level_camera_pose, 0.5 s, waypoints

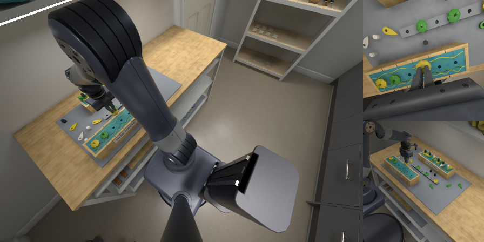R -359 530 349, 0 100 0, 58 0 82, 7. Base. Camera 674, 0 88 47, 100 0 0
R410633337500600500558500582007 B500500500

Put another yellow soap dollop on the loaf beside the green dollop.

R408636319500600500558500582006
